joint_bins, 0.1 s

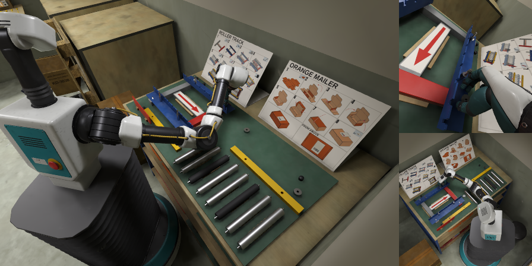R joints 43 51 84 72 -90 -37, 545 -474 65, 0 0 -100, 79 61 0, 29, tips 15 21 125, 24 65 126, 6 65 125, -10 40 66, -21 39 59. Torso joints 212. Base. Camera -328 -589 757, 66 20 -73, 22 -97 -6

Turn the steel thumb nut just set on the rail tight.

121 135 133 135 132 130 50 129 130 128 128 128 128 128 128 128 128 128 128 128 128 128 128 128 128 128
